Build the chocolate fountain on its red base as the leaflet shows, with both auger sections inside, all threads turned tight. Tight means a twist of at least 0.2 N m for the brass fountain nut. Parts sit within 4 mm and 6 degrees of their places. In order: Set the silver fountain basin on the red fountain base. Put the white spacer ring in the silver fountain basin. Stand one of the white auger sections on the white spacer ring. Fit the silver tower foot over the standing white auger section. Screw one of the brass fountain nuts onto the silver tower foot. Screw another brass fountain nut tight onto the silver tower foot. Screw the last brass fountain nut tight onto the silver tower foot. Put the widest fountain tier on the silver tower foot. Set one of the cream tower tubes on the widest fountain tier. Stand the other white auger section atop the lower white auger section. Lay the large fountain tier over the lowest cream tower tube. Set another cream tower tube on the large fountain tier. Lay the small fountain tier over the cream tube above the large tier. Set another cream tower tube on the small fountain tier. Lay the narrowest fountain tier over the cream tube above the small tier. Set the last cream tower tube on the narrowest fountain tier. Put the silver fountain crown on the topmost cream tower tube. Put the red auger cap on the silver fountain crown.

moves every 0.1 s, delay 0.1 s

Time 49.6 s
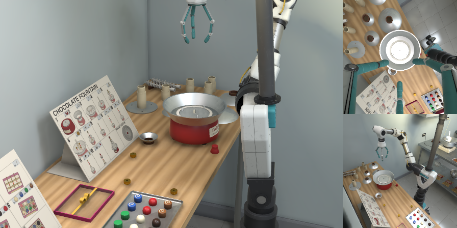C525 R531660783500600500517500401060t500466700i534520700m469518700e613621773

Rt500502500i495497500m503498500
Rt500505499i496497499m506496499
R501498499t500501500i498499500m501499500
Ri499500500
hold
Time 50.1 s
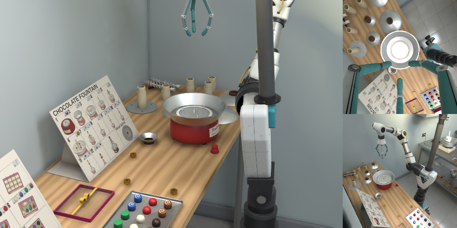C525 R531657783501600500517500401050t500469700i527516700m473515700e612620772

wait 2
B500497501
B499490502
B499478504
B498466507
B498456510
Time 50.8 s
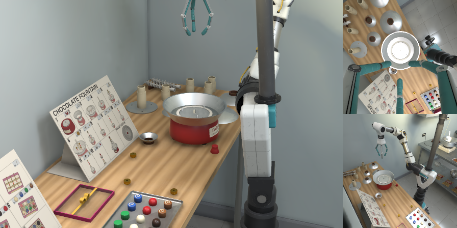C525 R531656785501600501518501402050t500469700i527516700m473516700e612621776

B497448511
B497443512
B496440513
B497439513
B497440513
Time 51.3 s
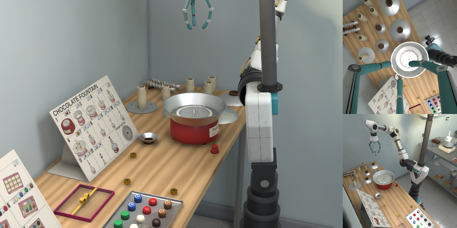C525 R532657811500600500521500402050t500469700i527516700m473516700e614621805

B497443512
B497449511
B498457510
B498466508
B498477505
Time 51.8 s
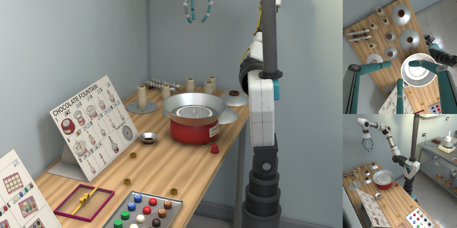C525 R532657837500600500526500403050t500469700i527516700m473516700e614620832

B499489502
hold
hold
hold
hold
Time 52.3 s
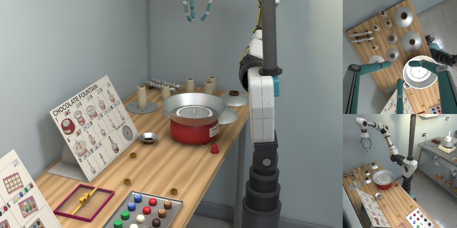C525 R532656841501600500527500404050t500469700i527516700m473516700e614620837

hold
hold
hold
hold
hold
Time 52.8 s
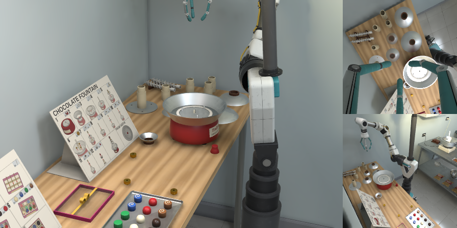C525 R532657842501600500527500404050t500469700i527516700m473516700e614620839

R498504502500498500500
R495511507500495499500
R488523516501491498500
R482535525501486498500
R476547533501482497500
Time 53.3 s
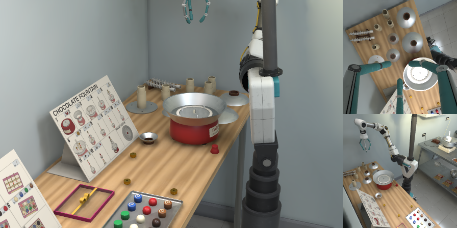C525 R530661844502600501532500405050t500469700i527516700m473516700e612622841

R472555539501478497500
R469561543502476496500
R468563545502475496500
R468564545502475497500
R468564545502475497500
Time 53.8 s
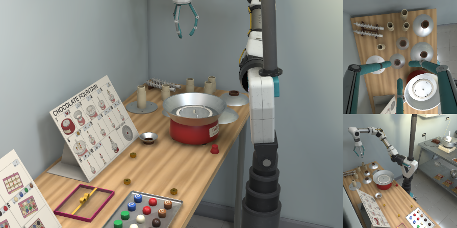C525 R518683860506600503558498419050t500469700i527516700m473516700e602630851

R468564545502475497500
R468564545502475497500
R468564545502474497500
R468565545503474497500
R468565546503474497500
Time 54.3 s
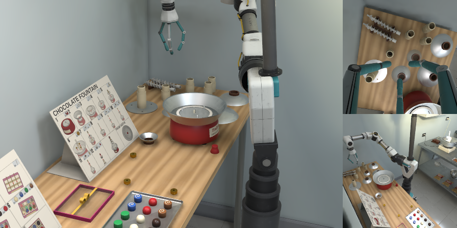C525 R505708878510599507582496443050t500469700i527516700m473516700e589640859

R468564545503475497500
R468564545502475497500
R469563545502475497500
R471559542502477497500
R474552537502479498500
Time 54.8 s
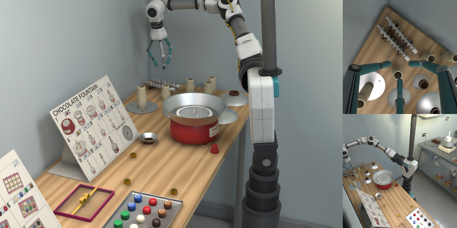C525 R493733897512599512596492473050t500469700i527516700m473516700e572649862

R480540528502483499500
R486528520502488500500
R492515511
hold
hold
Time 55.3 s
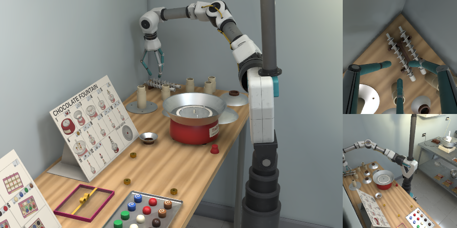C525 R486747907512598516599490491050t500469700i527516700m473516700e560657862

hold
R501499499500499500500
hold
hold
hold
R503502499500501500500
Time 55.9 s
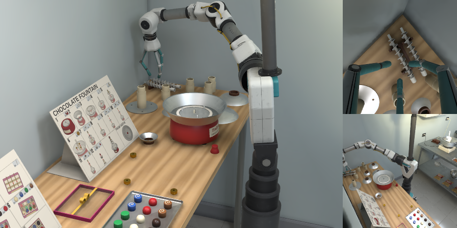C525 R485748907511598516599490492050t500469700i527516700m473516700e560658862

R503508500
R505518503500502500500
R505526505
R506533506501502500500
R506535506
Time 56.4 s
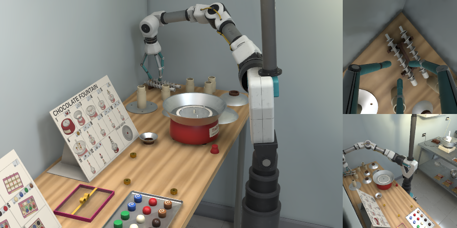C525 R486753909512598516599490490050t500469700i527516700m473516700e559660863

R506532504
R505526503
R504518502
R503511500
R502505499
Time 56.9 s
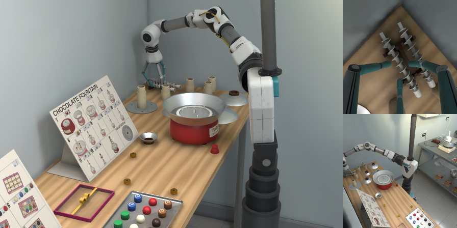C525 R488765911512598517599489489050t500469700i527516700m473516700e558664864

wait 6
R502498499
hold
hold
Rt500506500i495497500m505497500
Rt500512500i490494500m510494500
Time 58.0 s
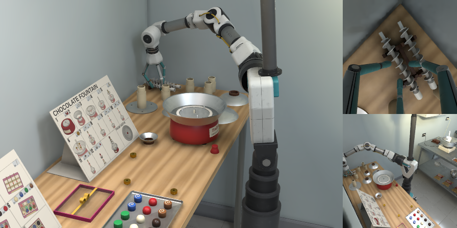C525 R488766911512598517599490489050t500469700i527516700m473516700e558665864

Rt500513500i489493500m511494500
Rt500504499i496497499m504497499
R502498498t500505497i491494496m507497497
Rt500506497i489493495m508496496
Rt500509498i488492496m510496497
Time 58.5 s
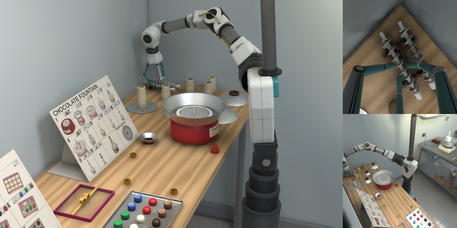C525 R488766911512598517599490489032t500479699i521513700m482509699e558665864

hold
Rm507499499
Rt500506498m506500499
hold
hold
R501494498
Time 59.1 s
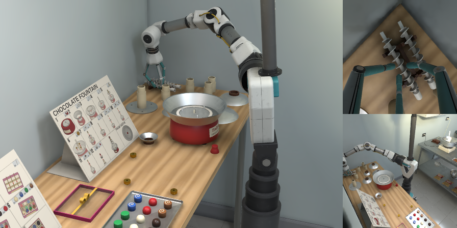C525 R488766911512598517599490489028t500481698i521513700m484507698e558665864

R501490498i489490497m507501499
R501483498
R502476498
R502468499i487492496m506497498
R502463499
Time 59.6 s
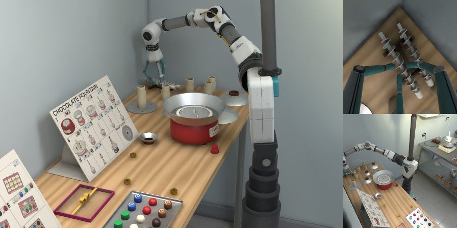C525 R488761911512598517599490489028t500481698i522513700m485508698e559664864

R502463499e501495499
R501466498
R501473498m507500498
R501479498
hold
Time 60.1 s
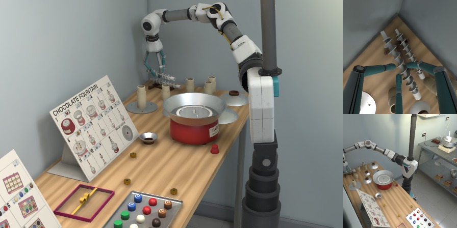C525 R488749911512598517599490489028t500481698i521513700m484506698e561660863

hold
hold
hold
R502492496
R502486492
R503476486i488491496m507501498
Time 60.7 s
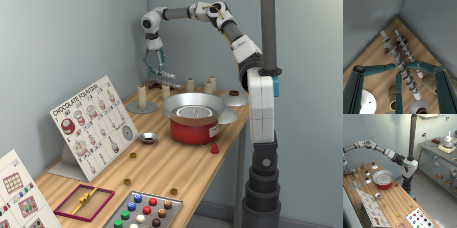C525 R488747911512598517599490489028t500481698i521513700m484506698e562659863

R504466481
R504456475
R504448471
R505443468
R505441466
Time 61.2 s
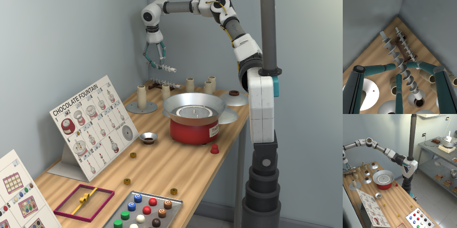C525 R489735904511598517599490489028t500481698i521513700m485506698e565652861

R505440466
R505440466
R505444469
R505451472
R504461478
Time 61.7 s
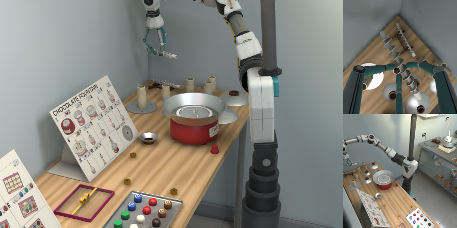C525 R490711891511598517599490489027t500481698i521513700m485506698e570640856

R503472483
R502482490
hold
hold
hold
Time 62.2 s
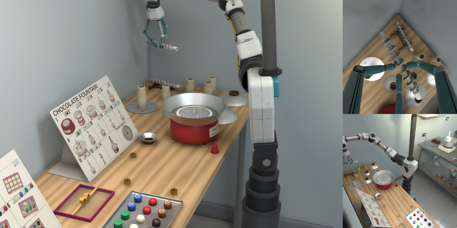C525 R491702886512598517599490489027t500481698i521513700m485506698e570637853

hold
hold
B500503501
B500508501
Ri488491496m507502499 B500516502
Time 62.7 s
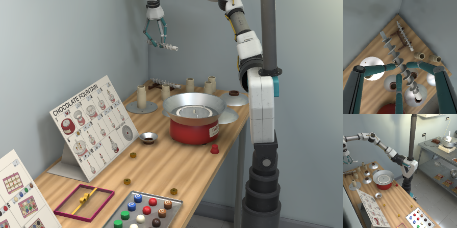C525 R491702886512598517599490489027t500481698i521513700m485506698e570636853

B500523503
B500530505
R501496494i487492496m506498498 B500535506
B500541507
B501546507
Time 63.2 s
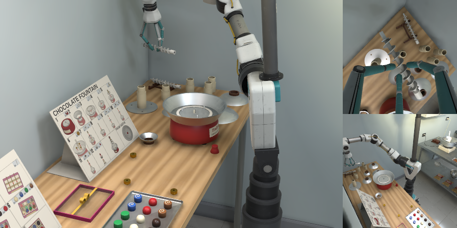C525 R487702869512598517599490491028t500481698i521513700m485506698e568636839

B501551508
B500556509
B500561510
Rm507501498 B500565510
B500568511
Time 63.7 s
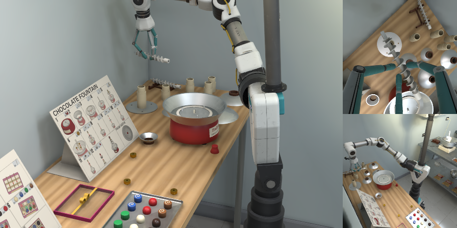C525 R480702832511598517599490495027t500481698i521513700m485506698e561636803

B500570511
B500572511
B500574512
B500575512
B500576512
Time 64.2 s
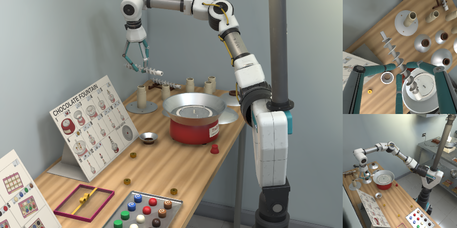C525 R473702793510598518599490498027t500481698i521513700m485506698e556636772

B499575512
B499574512
Ri488491496m507501499 B500573512
B500571512
B500569511
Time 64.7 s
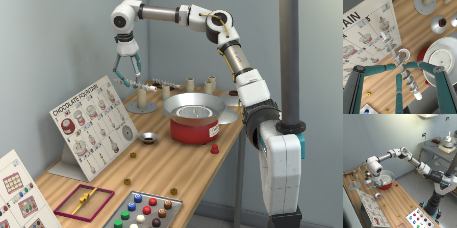C525 R468702748510598518599490503028t500481698i522513700m485507698e552636731

B500565510
B500562510
B500557509
B500553508
B500548508
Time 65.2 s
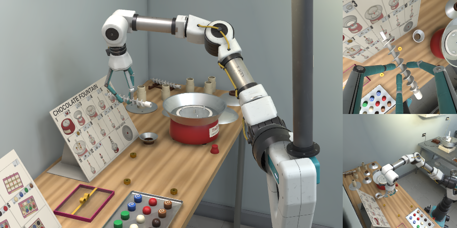C525 R465702710509598519599490506027t500481698i522513700m485507698e549637695

B500543507
B501536506
B501530505
B500524504
B500518503
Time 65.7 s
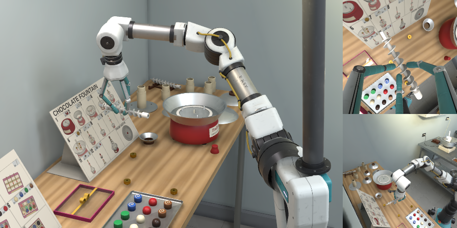C525 R464702687508598519599490509027t500481698i522513700m485507698e548637672

B500511502
hold
hold
hold
R507499506504503501500
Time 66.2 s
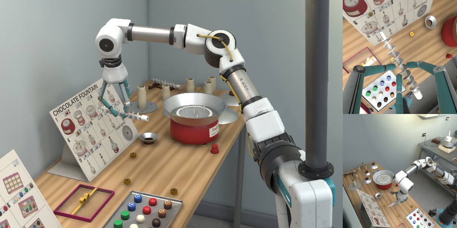C525 R464702684508598519599490509027t500481698i522513700m485507698e548637667

R514498512508506503500
R524497523515511504500
R531498533520515506500
R536500541523518507500
R537501545525519507500
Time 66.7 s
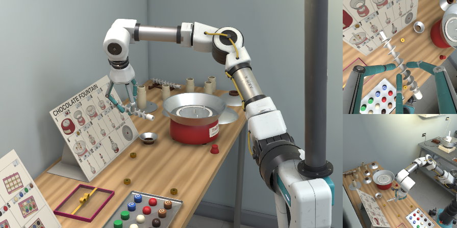C525 R470702692507594533600494496027t500481698i522513700m485507698e554635668

R538501546525520507500
R538501547526520507500
R537502547526520507500
R537502547526519507500
R537502548526519507500
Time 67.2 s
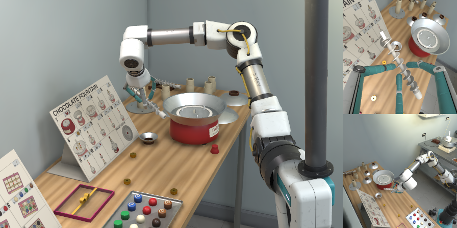C525 R484702713511580560595509471027t500481698i522513700m485507698e565631669

R537502548526519507500
R537503548526520508500
R536503549526520508500
R536503549526520508500
R536503550525519507500
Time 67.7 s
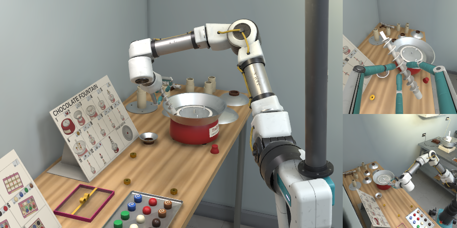C525 R498703733522557579583532454027t500481698i522513700m485507698e567628667

R536503550525519507500
R536503550526519507500
R536503551526520507500
R535503551526520507500
R535503552526520507500
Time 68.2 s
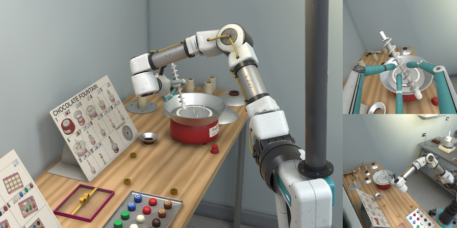C525 R513703754540532586566556449027t500481698i522513700m485507698e559631667

R536504552526519507500e472542520
R536508552526519507500
R535513551525518507500
R530519544522516506500
R525521534518513505500
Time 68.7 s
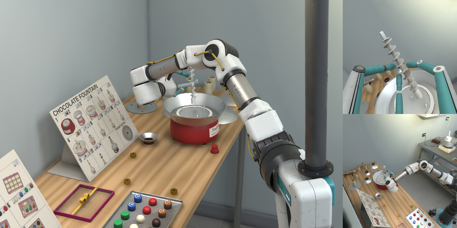C525 R526705774559509580546577457027t500481698i522513700m485507698e549646674

R518515521
R511508510506504502500
hold
hold
hold
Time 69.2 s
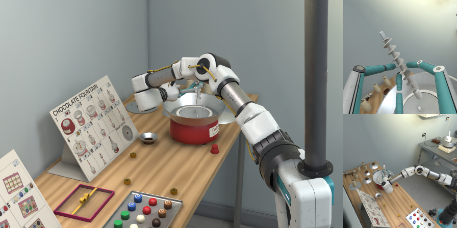C525 R532710781567502574539584463027t500481698i522513700m485507698e543659678

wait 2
Ri488490496m507502498
R502498497
Ri487492496m506498498
hold
R501498497
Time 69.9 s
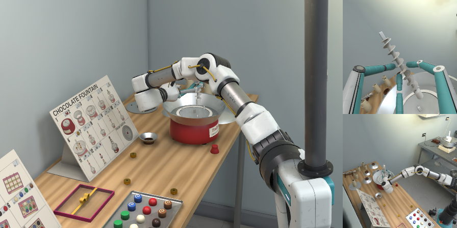C525 R532710781567502575540584463027t500481698i522512700m485507698e543659678

hold
hold
R499497500
R497496502501500500500m507500498
R495498503
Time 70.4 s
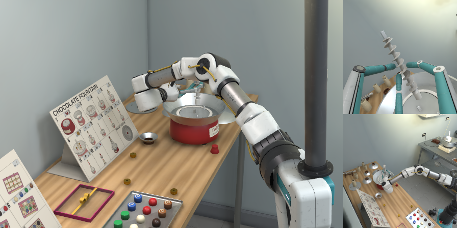C525 R532710781567502575540584463027t500481698i521513700m485506698e543659678

R494503504
R495509503
R497514502500499500500
R499514500
R500511499i488491496m507501499
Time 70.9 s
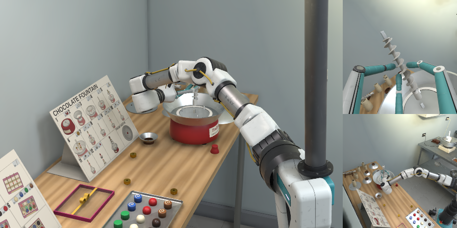C525 R529712783567501574540584464027t500481698i521513700m485506698e540663678

R501506498
hold
R502500498
hold
hold
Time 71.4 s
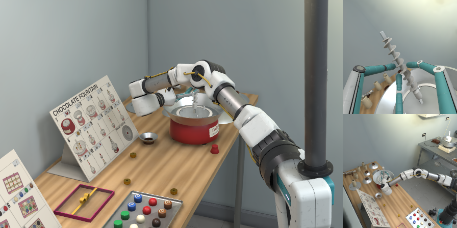C525 R529715783566501575540584464027t500482698i521513700m485507698e539665678

hold
R502499498501501501500
R502500498501502501500
R502503498502503502500
R502505499
R502506499501502501500
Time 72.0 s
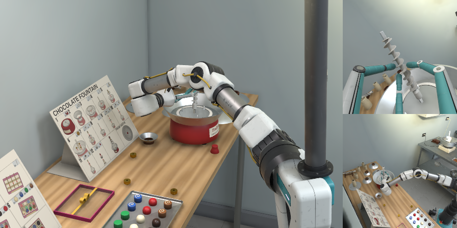C525 R529717783568501573538585464027t500482698i521513700m485507698e538667678

R502506499i489490496m508500498
R502505498
R502503498
hold
hold
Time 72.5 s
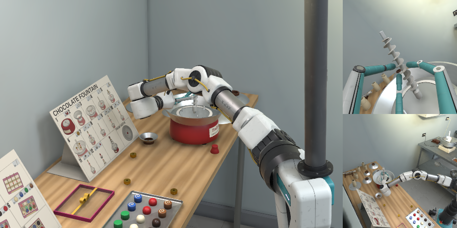C525 R529719783569501573537586464027t500481698i522512700m485506698e537669678

hold
R502499498
R501501498
R501503498500500501500
R502505498
R502505498500501501500i487493496m506499498
R502503498
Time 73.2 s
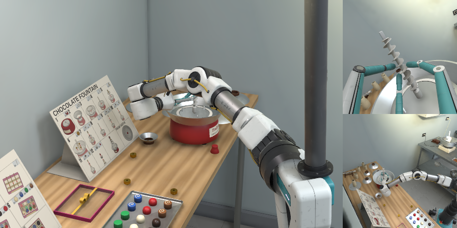C525 R529721783569501573537586464027t500481698i522512700m485507698e536670678

R502501498
hold
Rt500504500i489493497m504500499
Rt500502500i490494498m502501500
Ri490494497
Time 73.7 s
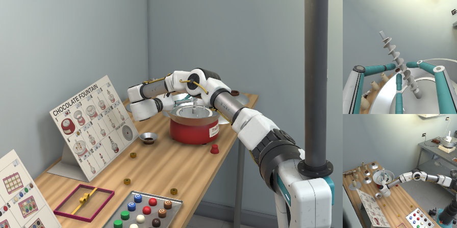C525 R529722783569501572536586464027t500481699i522512700m485506698e536672678

Rt500503499m503501499
Rt500503499i493496498m502501499
Rt500501500i498499500m501500500
Rt500499500i501500500m499500500
Rt500498500i501501500m499501500
Rt500498500i501501500m498502500
Rt500497500i501501500m497502500
Rt500494500i504502499m493504500
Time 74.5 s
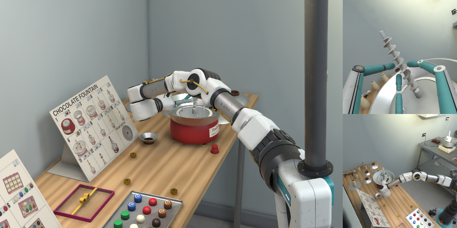C525 R529722783569501572536586464033t500479699i524514701m483507698e536672678

Rt500489500i508505499m489508501
Rt500489500m489508501
Rt500493501i503502500m493506501
hold
hold
